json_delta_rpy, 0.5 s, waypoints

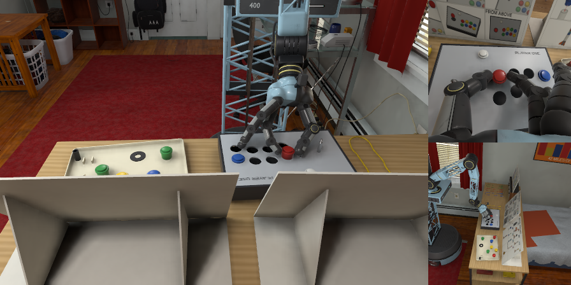R 696 7 75, 76 -5 -65, 1 -100 9, 29, tips 0 -27 176, 30 111 167, 0 25 179, -30 111 167. Camera 1319 -152 537, -81 -3 -59, -4 100 0

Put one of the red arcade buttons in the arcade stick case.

{"arm": {"position": {"x": 0.0, "y": 0.0, "z": 0.3}, "grip": 0.20, "thumb": {"thumb_x": 0.0, "thumb_y": -1.0, "thumb_z": 0.0}, "index": {"index_x": 0.0, "index_y": 0.5, "index_z": -0.2}, "middle": {"middle_x": 0.0, "middle_y": 1.1, "middle_z": 0.0}, "ring": {"ring_x": 0.0, "ring_y": -0.3, "ring_z": 0.2}}}
